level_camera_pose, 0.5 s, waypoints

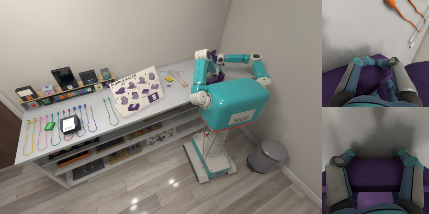R 581 957 1351, 3 100 2, -12 2 -99, 108, tips 0 -60 123, 61 0 123, 0 61 124, -61 0 123. L 396 936 1244, -36 80 48, -91 -41 0, 12, tips 0 8 120, 9 0 120, 0 -17 118, -17 0 120. Base. Camera 973, 0 73 69, 100 0 0
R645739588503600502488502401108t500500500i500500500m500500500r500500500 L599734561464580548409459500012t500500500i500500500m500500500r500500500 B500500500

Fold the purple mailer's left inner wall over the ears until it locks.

R646743587506600505488505401108t500500501i499500501m500500501r504500501 L600734561465580548409460500000t500476479i465502464m500523485r535502470
